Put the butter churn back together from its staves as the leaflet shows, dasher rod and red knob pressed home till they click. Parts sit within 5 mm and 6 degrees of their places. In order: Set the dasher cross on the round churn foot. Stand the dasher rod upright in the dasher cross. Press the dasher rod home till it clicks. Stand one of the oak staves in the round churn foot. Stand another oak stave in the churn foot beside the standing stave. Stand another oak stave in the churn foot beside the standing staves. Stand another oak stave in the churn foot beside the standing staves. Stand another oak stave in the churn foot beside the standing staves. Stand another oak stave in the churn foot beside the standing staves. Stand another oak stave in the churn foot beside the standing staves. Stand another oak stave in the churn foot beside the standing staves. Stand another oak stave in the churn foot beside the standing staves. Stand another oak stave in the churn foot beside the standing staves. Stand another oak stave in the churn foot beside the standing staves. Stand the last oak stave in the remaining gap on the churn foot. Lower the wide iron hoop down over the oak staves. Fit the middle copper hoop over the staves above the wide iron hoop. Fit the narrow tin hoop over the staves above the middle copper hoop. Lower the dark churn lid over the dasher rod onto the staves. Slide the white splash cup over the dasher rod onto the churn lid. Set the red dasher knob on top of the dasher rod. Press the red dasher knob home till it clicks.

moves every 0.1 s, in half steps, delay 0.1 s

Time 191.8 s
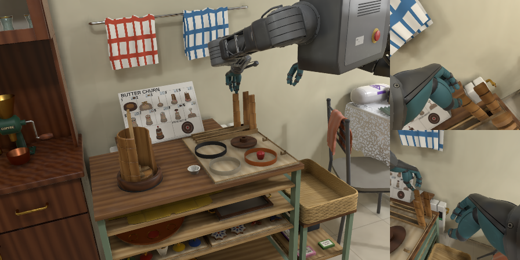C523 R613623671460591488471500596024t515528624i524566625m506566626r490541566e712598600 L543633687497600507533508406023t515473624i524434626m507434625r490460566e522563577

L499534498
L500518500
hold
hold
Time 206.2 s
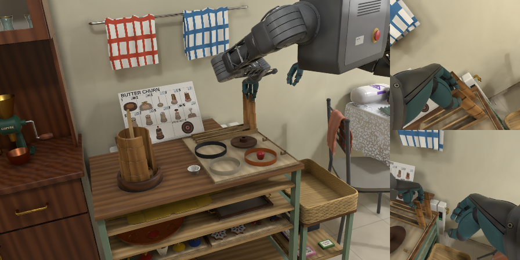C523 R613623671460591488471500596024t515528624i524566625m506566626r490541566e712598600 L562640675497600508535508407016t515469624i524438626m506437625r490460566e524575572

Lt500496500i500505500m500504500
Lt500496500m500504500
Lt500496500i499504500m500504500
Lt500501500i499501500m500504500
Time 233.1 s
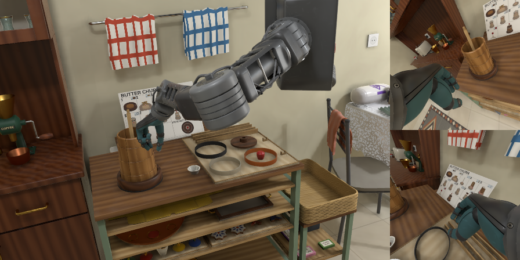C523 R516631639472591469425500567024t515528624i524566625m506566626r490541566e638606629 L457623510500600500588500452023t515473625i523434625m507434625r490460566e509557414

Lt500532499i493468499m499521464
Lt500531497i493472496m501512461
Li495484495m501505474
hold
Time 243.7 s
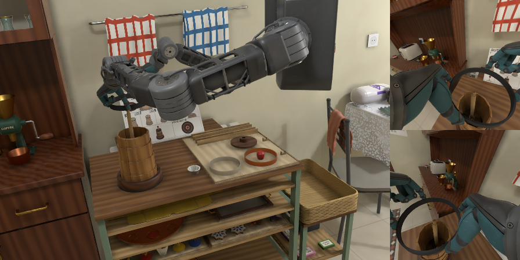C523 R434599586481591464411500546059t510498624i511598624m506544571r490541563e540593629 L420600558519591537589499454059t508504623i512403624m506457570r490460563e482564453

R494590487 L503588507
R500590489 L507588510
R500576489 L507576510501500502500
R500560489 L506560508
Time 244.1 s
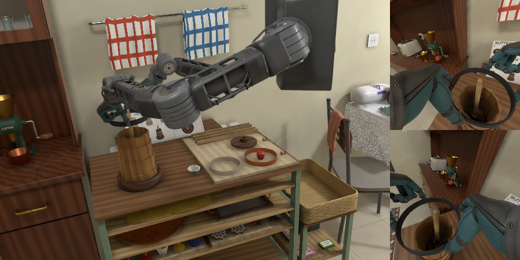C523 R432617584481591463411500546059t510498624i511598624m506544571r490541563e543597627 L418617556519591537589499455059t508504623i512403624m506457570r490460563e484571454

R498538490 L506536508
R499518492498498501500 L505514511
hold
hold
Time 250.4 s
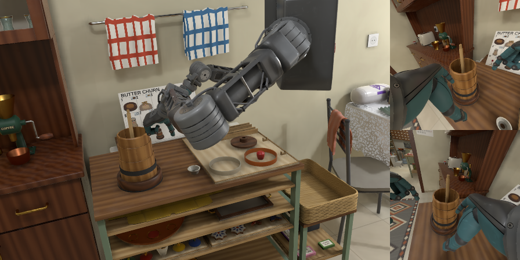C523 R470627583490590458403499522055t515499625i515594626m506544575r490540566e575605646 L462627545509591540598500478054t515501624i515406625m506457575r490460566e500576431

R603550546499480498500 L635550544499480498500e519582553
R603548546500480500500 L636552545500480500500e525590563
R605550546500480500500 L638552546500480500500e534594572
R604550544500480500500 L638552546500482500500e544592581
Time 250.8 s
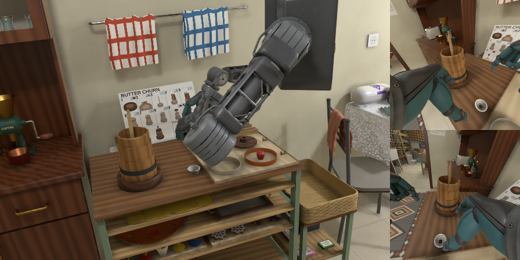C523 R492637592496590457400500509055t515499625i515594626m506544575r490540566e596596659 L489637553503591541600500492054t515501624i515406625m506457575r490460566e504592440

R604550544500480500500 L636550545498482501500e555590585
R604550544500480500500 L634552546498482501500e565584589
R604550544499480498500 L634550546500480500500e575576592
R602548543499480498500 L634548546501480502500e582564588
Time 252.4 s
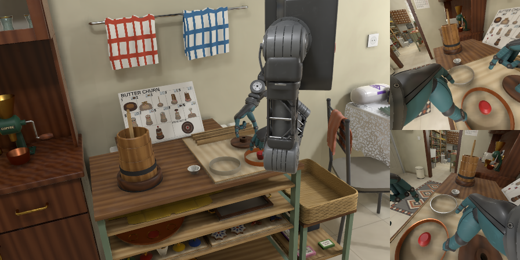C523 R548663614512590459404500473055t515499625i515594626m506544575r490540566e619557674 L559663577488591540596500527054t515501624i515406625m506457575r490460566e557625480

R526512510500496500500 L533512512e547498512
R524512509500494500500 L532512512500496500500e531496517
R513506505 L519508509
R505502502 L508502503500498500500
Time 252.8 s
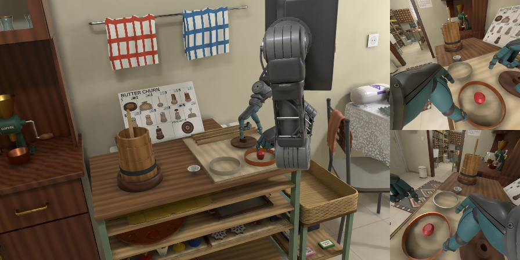C523 R553666616513591460405500469055t515499625i515594626m506544575r490540566e619555674 L565665579487591540595500531054t515501624i515406625m506457575r490460566e566625482

hold
hold
hold
R503526501 L496526495
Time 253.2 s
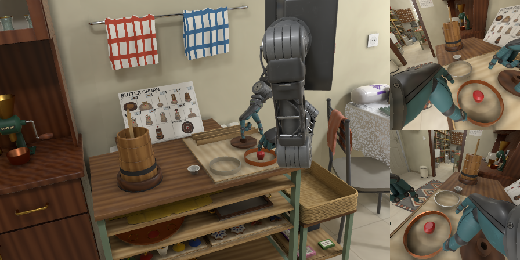C523 R554666616513591460405500468055t515499625i515594626m506544575r490540566e620555674 L566666579487591540595500531054t515501624i515406625m506457575r490460566e567624483

R503552501 L492552491
R504570498 L492570486
R504570498 L493570490
R504562500e501556482 L497564497e493502505
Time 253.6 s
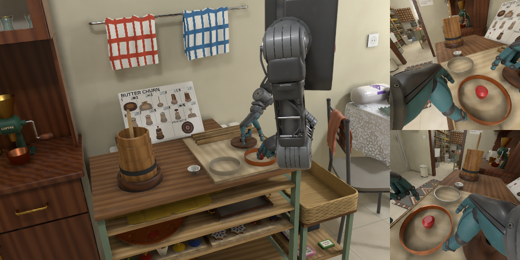C523 R554676616513591460405500468055t515499625i515594626m506544575r490540566e621563672 L565676578486591540595501531054t515501624i515406625m506457575r490460566e566624482

R503548497e498542486 L496550502
R502528490e499524492 L496528511
R504512485e500512496 L496512515
R506502484e499504498 L495502519
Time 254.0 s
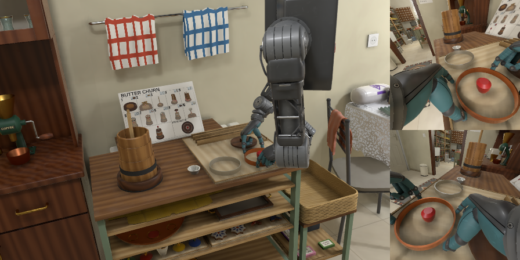C523 R555685615514591460405500468055t515499625i515594626m506544575r490540566e621572669 L564685579486591540595501531054t515501624i515406625m506457575r490460566e566624484

R506500484 L493502518
R507500482 L492502521
R508500479t500502500i500497500m500500499r500500499 L493502518
Rt502503501m500500498r500500498 L494502516t506498501
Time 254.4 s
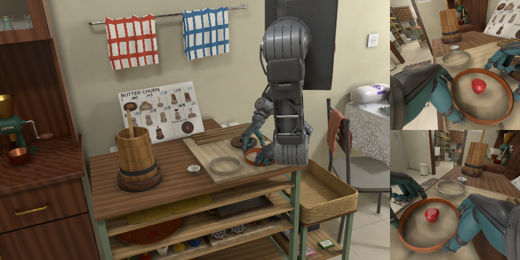C523 R555685613513591461405500469057t514498624i514596625m506544575r490540566e621573669 L563685582487591540595500531056t510502624i515406625m506457575r490460566e565624487

Ri502496501m500500497r500500497 Lt509497502
Rt505504501m500500497 Lt511497502i502502501
R507500490 Lt513496502
Lt514496501i503503501
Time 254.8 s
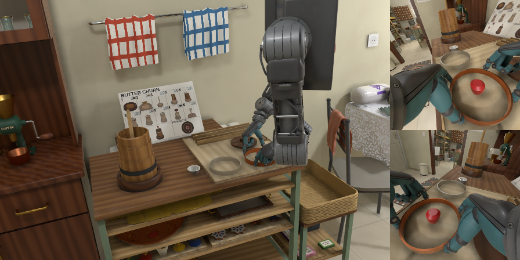C523 R556685612513591461405500469058t511498624i512597625m506544571r490540563e621573669 L563684582488591540595499530057t508503624i513404625m506457575r490460566e565624487

Lt512497501i503504501
Lt508496501i502505501m500500498r500500498
R504488489 L496492511t506496501i501505501m500500497r500500497
R504470489 L496472511
R502454490 L493452510t506496502m500500498r500500498
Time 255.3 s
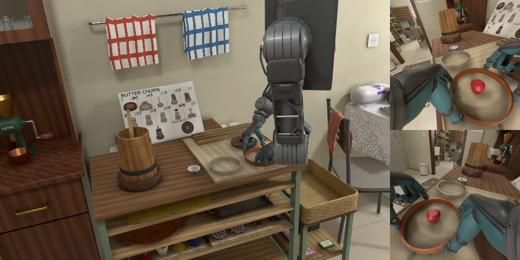C523 R556683612513591461405500469058t511498624i512597625m506544571r490540563e621572669 L563684582488591539595500531057t508503623i513404625m506457572r490460564e565624487

R495448489497500499500 L486444508
R487452486 L478450505503500501500
R480462485 L473460503
R480474485497500499500 L470470502e478504494
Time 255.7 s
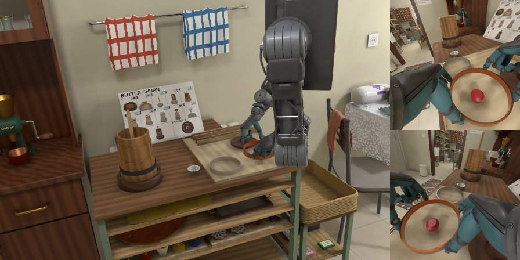C523 R553674611513591461405500469058t510498624i512597625m506544571r490540563e619564672 L561675582487591540595500531058t507504624i513405625m506457571r490460563e565624485

R480480485e479492507 L470474502
R478480485497502499500e478496505 L469476503503502501500
R478480485e483494505 L469476503
R478482484e486500504 L468478501
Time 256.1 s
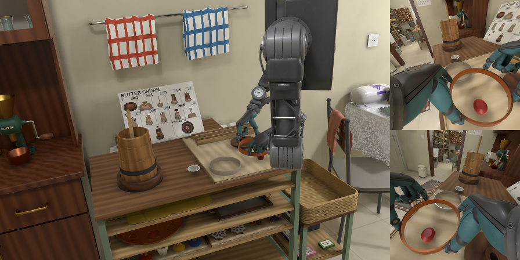C523 R548670610512591461404500471058t510498624i512597625m506544571r490540563e615562674 L555670581487591540595500530058t507504624i513405625m506457571r490460563e561625483

R476480484 L466476502500502500500
R467476484499502498500 L456472500
R457468482 L446462497503502501500
R445460478497504499500 L434456494503502501500
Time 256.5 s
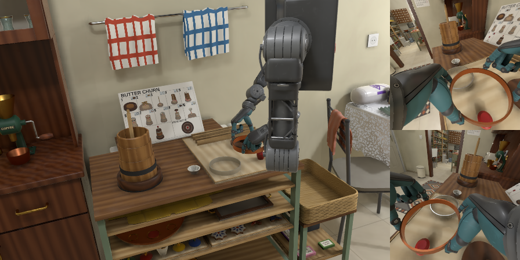C523 R543666609512591460404500471058t510498624i512597625m506544571r490540563e613561675 L549667580488591539596500529058t507504624i513405625m506457571r490460563e557625481

R432452475 L421448493503504501500
R423446475497504499500 L412442493503504501500e448494481
R421442474497504499500 L408438490503504501500e444492481
R420442472498504501500 L408438490501504502500e444490483
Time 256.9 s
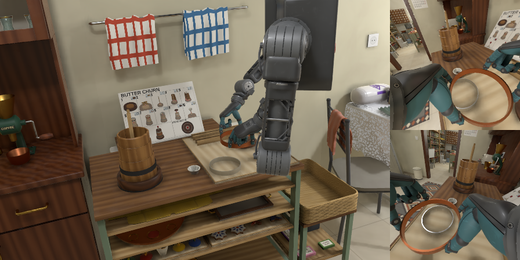C523 R528656606511591460403500474058t509498624i512597625m506544571r490540563e609564675 L533656577489591540597500526058t506504624i512405625m506457571r490460563e549625476

R420442472500504500500 L408440490501506502500e450490485
R421442474499504498500 L408440490e451490487
R420442472497504499500 L408438490503504501500e451488487
R422444471497504499500 L410438489503504501500e449486489
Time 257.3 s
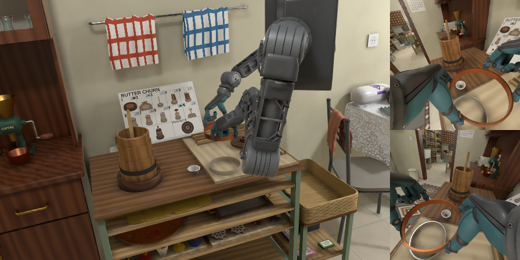C523 R511644603509591460403500478058t509498624i512597625m506544571r490540563e602568674 L516645574490591540597500523058t506504624i512405625m506457571r490460563e539623472

R422442471498504501500 L410438489503506501500t510495502i503503501m500500499e450484491
R422442471497504499500 L410440489e451484493
R421442474497504499500 L408438490503504501500e452480495
R420442472 L408438490503504501500e453480497
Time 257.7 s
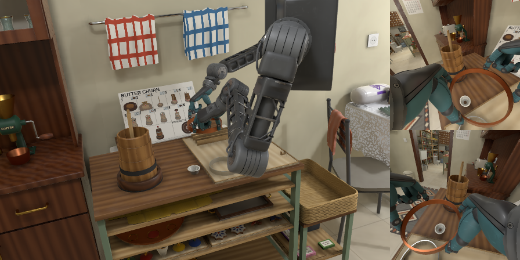C523 R497634600508591459402500481058t509498624i511597624m506544571r490540563e591573673 L501635571492591541598500520058t506504624i512405625m506457570r490460563e529620470

R422442471498502501500 L410438489503506501500e454478499
R422444471498504501500 L410438489e452478499
R422444471 L410438489503504501500e452474501
R422442471497504499500 L410438489503504501500
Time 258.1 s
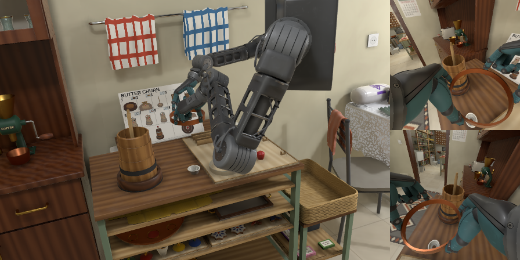C523 R478622597506591459401500485058t509498624i511598624m506544571r490540563e578575670 L481622567493591541599500516058t506504623i513405625m506457570r490460563e520616468

R421442469 L410440489502506499500
R421444469498504501500 L410440489
R419446470 L408442490503504501500
R417450471498504501500 L407446488503504501500
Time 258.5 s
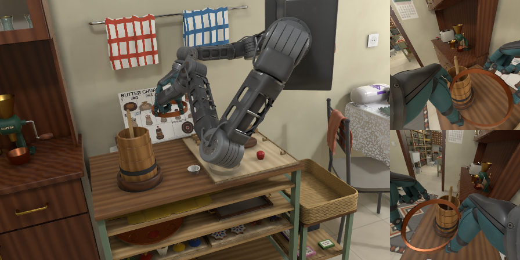C523 R462611594505591459401500488058t509498624i511598624m506544571r490540563e563575664 L463611564495591541599499513059t505505623i513404625m506457570r490460563e511610468

R415454470e422482456 L405452487503504501500e455464502
R414460468500504500500 L402456486503504501500
R411464467500504500500 L400460487503506501500
R416472469498504501500 L407468488
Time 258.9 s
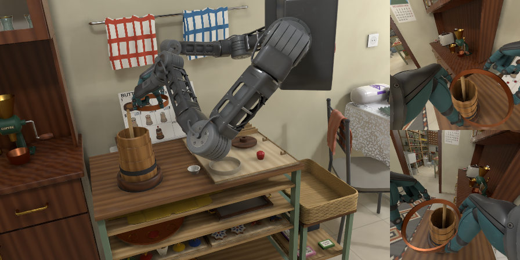C523 R444602590504591459400500491058t509498624i511599624m506544571r490540563e548572656 L444602560497591541600499509060t505506623i513404625m506457570r490460563e503604468

R424482470498502501500 L416480489501504502500
R438502473498502501500 L431498493
R455524476 L447522495503502501500
R472552482 L468548501
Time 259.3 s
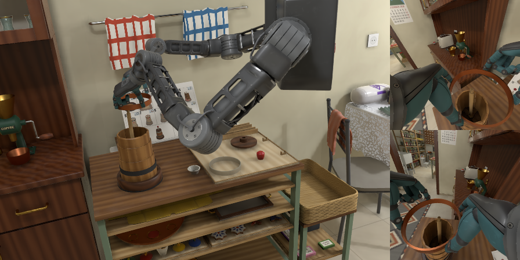C523 R430599587503591458400500494058t510498624i511599624m506544571r490540563e536569645 L430600557498591541600500506060t505506623i514404625m506457570r490460563e497598469

R486576484498500501500 L485574505
R498590486e504532483 L496588506e524522490
R503590486 L501590506
R503578488 L501578506
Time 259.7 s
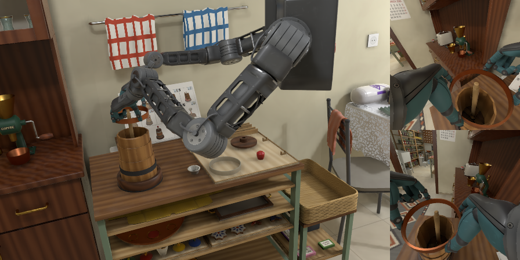C523 R426615587503591458400500495058t510498624i511599624m506544571r490540563e534574640 L425615556498591542600499505060t505506623i514404625m506457570r490460563e500601468

R501562488 L501560508
R501540488 L501538508
R501520488
hold
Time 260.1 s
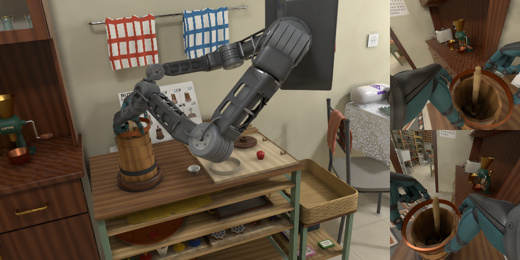C523 R426626587502591458400500495058t510498624i511599624m506544571r490540563e535578637 L425627556498591542600500506060t505506623i514404625m506457570r490460563e504604466

hold
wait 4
R499512487496498500500 L499506507497500499500
R496524486493498499500 L496514506495500498500
R499530487 L497522508
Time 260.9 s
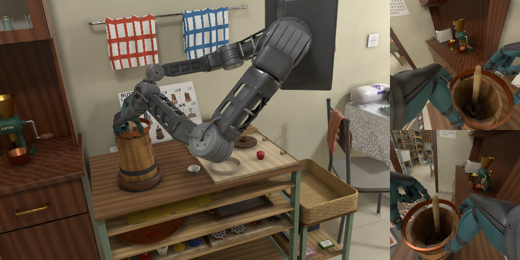C523 R426626587502591458400500495058t510498624i511599624m506544571r490540563e535579637 L425627556498591542600500506060t505506623i514404625m506457570r490460563e504604467

R501528487495498498500 L500524509
R501536488 L501534508
R501544488 L501540508
R503552488 L501550508
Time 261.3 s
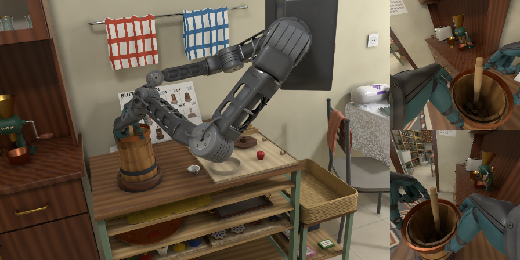C523 R425633586504589455400501495058t510498624i511599624m506544571r490540563e534581633 L424633556499592539600499505060t505506623i514404625m506457570r490460563e505605467

R503558488 L501556508
R503560486 L501558508
R503558486 L501554508e508508508
R501546488 L501542508
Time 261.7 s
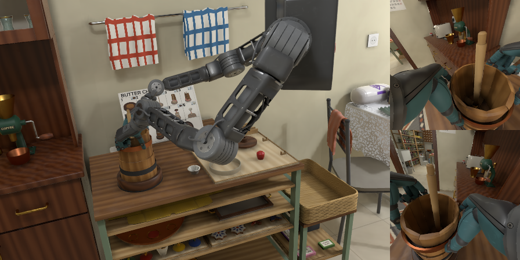C523 R425645586504589455400501495058t510498624i511599624m506544571r490540563e534585629 L424644556499592539600498505060t505506623i514404625m506457570r490460563e507607468

R501534488 L500530509
R501524488 L501522508
R501520488 L502518510
R501520488 L502516510
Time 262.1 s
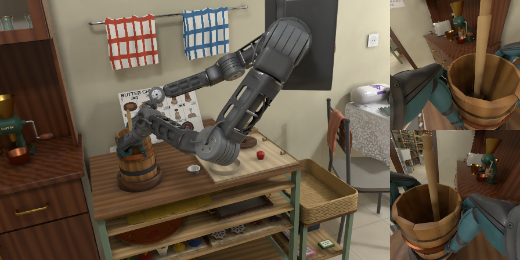C523 R425652586503589455400501494058t510498624i511599624m506544571r490540563e534587625 L424652556499592539600499505060t506506623i514404625m506457570r490460563e508608469

R501518487 L500514509
L500508509
hold
R503502488
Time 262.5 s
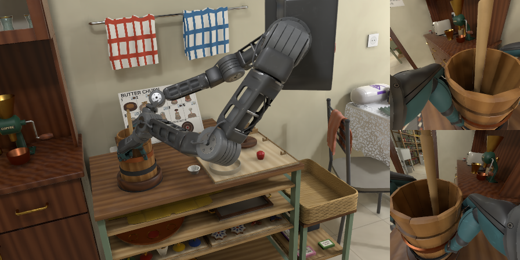C523 R425655586503589455400501494058t510498624i512599624m506544571r490540563e533588622 L424655556499592539600499505061t506507623i514404625m506457570r490460563e509609469

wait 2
R503502497t503501501i501497501 L502500499t505496501i500502500
R503502507t499500500i500499500 L504498489t500499500i500500501
R500504515t500498500i500502500 L503498481t500502500i500498500
R501504522t500496500i500504500 L501500478t499504500i500497500
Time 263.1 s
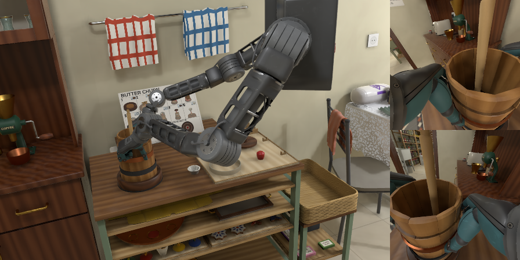C523 R425655587504589455400501494059t511498624i512599624m506544571r490540563e533588623 L425655555499592539600499505060t507506623i514404625m506457570r490460563e509609468

R498500516t501496500m500500501r500500501 L502500484t503501501i501496500m500500502r500500501
Rt503498500i502500501m500500502r500500502 L501500493498500501500t506498501m500500503r500500502
Ri503498501m500500503r500500502 Lt507498501m500500503r500500503
R500500500t503499500r500500502 Lm500500502
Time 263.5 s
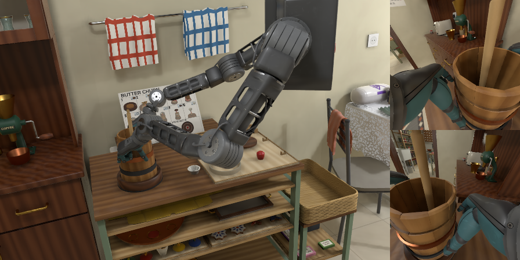C523 R425656590504589455400501494065t511494624i512603624m506544572r490540564e533588623 L425655552499592539600499506065t509508624i515399625m506457572r490460564e510609466

Ri501499500 Lt503499501
R500488500t502505500i501494500m500500501 L500488500t502496501i500503500m500500501
R500464500t501505500e505488531 L501464502
R501440502t500505500i500496500 L503440501i500503500
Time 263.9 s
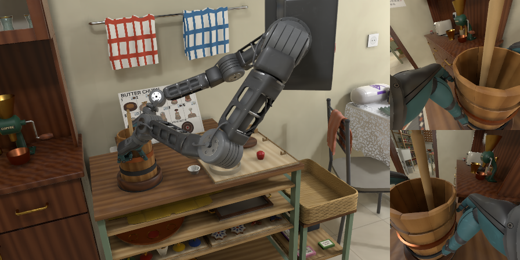C523 R425655590504589455400501494062t514495624i515598625m506544574r490540566e533588623 L425654552499592539600499506062t515506625i515401626m506457574r490460566e510609466

R503424503t500508501i500491501m500500499r500500499 L505424502i500503500e485486487
R513422501t500501500i500499500m499500500r500500501 L514422503t500500499e487486486
R522426501500500500500m499500500r500500501 L523426503t500499499e491488489
R533436505m500500501 L534436507t500498499e498496490
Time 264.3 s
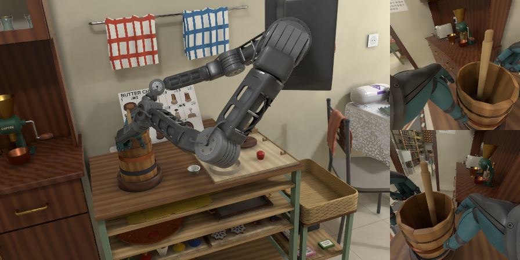C523 R426642590504589455400501494050t515502625i515590626m506544574r490540566e535584633 L426640552498592539600500506057t515503625i515406626m506457574r490460566e508607463

R540446507500500500500m501500500 L542448506502500499500t500492501i500509501m500500499r500500499e502498490
R548458505r500500499 L549460507t500499500i500499500m500499500r500500501
R555468506 L558468507i500498500r500500501
R565482509 L568482510i500496499m500500501
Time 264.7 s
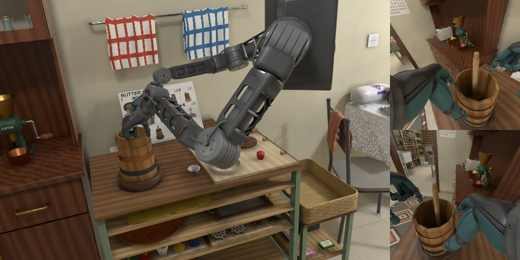C523 R433631591503589455400500494054t515500624i515594625m506544574r490540567e542582644 L433630553498592540600499506050t515498625i515410626m506457574r490460565e508607461

R575494511500500500500 L577496512
R584508511 L584510513
R591520513 L593522514
R598532514502500499500 L602534514e547524484
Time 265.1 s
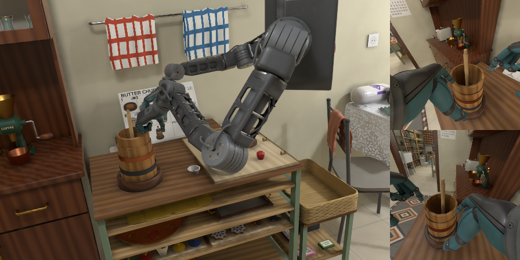C523 R448628592502590456400500495054t515500624i515594625m507544574r490540566e554583654 L449627555498592540600499506054t516501625i515406625m506456575r490460567e514610459

R607544514 L611544515502500499500e554524483
R611554515 L614554516e558524483
R611562515 L616564517
R610568513 L614570516501502502500
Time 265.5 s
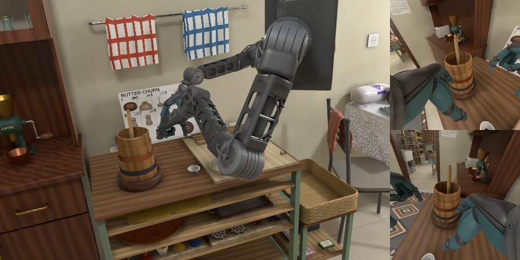C523 R467635595502590456400500495054t515500624i515594625m507544574r490540566e571584663 L468634558498591541600499506054t516501625i515406625m506456575r490460567e525615456

R609570514502498499500e581490526 L612570516
R609570514 L611570515
R608568516 L612570516502500499500e562512497
R607568514500500500500 L609570514e558510498
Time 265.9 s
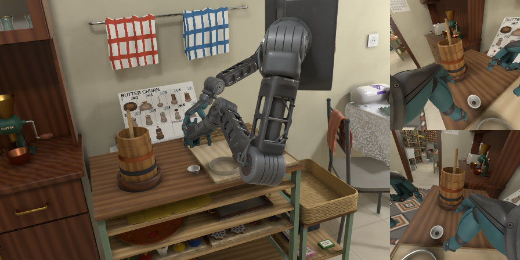C523 R492650598503590457400500494054t515500624i515594625m507544574r490540566e588583668 L493649561497591541600500506054t516501625i515406625m506456575r490460567e539619454

R599564511 L603566512e555508502
R583554510 L588554512e548508505
R563540509 L568540510
R539526505502500499500 L540526507
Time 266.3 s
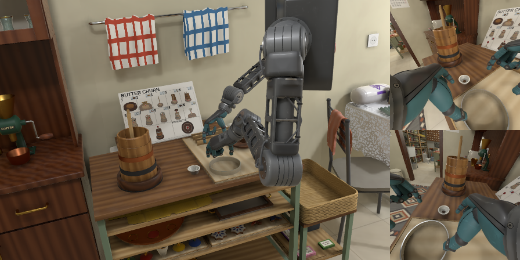C523 R510662600503590457400500494054t515500624i515594625m507544574r490540566e602581669 L512661563498591542600500506054t516501625i515406625m506456575r490460567e550621454

L516512502
R503502501
hold
hold
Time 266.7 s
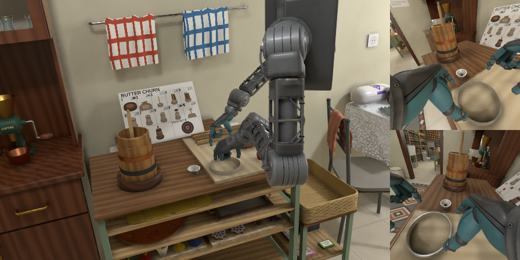C523 R517666601503591458400500494054t515500624i515594625m507544574r490540566e605580669 L519666564498591542600500506054t516501625i515406625m506456575r490460567e553621455

hold
L500500500
hold
hold
R502526499 L498526496
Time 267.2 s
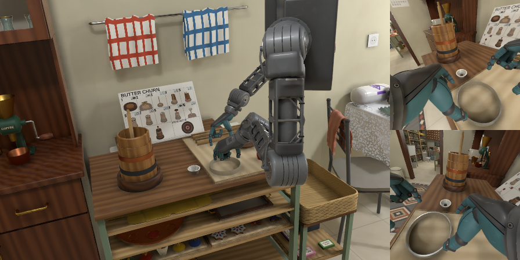C523 R517666601503591458400500494054t515500624i515594625m507544574r490540566e605580669 L519666564498591542600500506054t516501625i515406625m506456575r490460567e553621455

R504552498 L495550493
R505570498 L494568492
R504568498 L495568493e495500502
R502560499 L497560499
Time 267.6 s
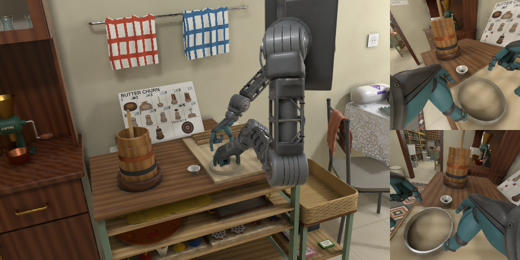C523 R518674600503591458400501494054t515500624i515594625m507544574r490540566e604585667 L518674563498591542600500506054t516501625i515406625m506456575r490460567e553621454

R500548496 L499546503
R500528489 L500528511
R502512484 L500512515
R501500482 L498502521
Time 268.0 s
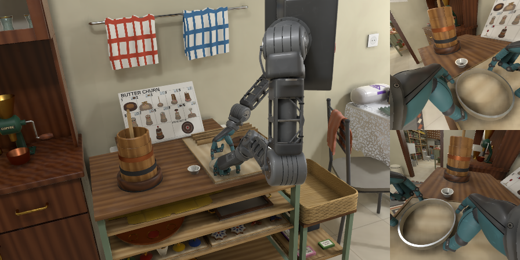C523 R518684599503591458400501494054t515500624i515594625m507544574r490540566e602590663 L518684564498591542600500506054t516501625i515406625m506456575r490460567e553622457

R501500482 L498500521
R500500480 L498498521
R502500479 L498498521
R503498481498500501500t503501500
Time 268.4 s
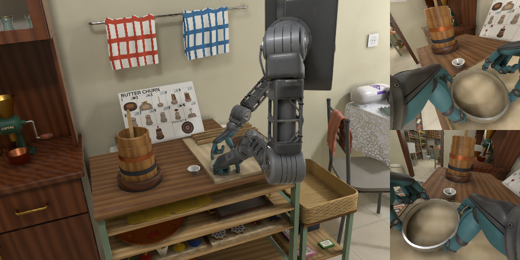C523 R518685597503591458400500494057t512498624i514595625m507544574r490540566e603593662 L518684567498591541600500506056t511503624i514405625m506456575r490460567e553623460

Rt506503501 L501498513503500501500t507497501
Rt507503501i503496502 Lt510495501i502503501
Rt508504501i504495502 Lt512494501i503504501
Rt509504501 Lt512494502i503505502
